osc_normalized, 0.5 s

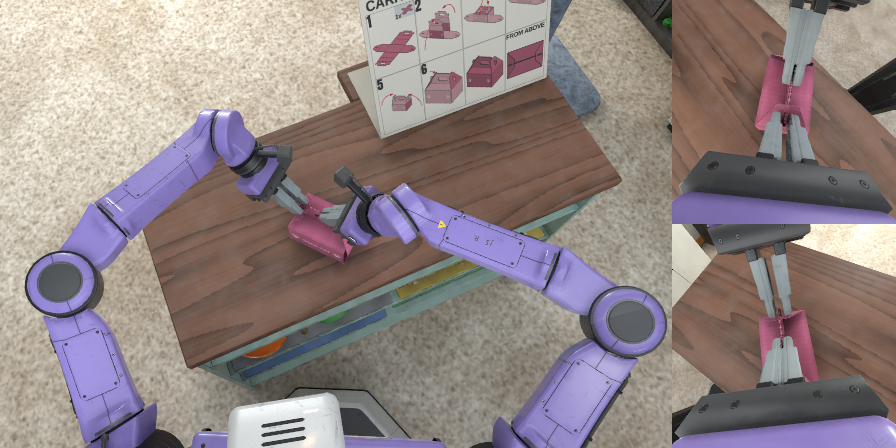R 511 6 102, 26 59 -76, 91 -41 0, 3. L 541 71 90, -26 -58 -77, -91 42 0, 13. Base. Camera 138 -26 1018, 36 2 -93, 4 -100 -1

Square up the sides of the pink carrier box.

[-0.005, -0.007, 0.033, 0.000, 0.000, 0.000, 0.15, 0.115, 0.240, 0.253, 0.000, 0.000, 0.000, -0.91, 0.000, 0.000, 0.000]
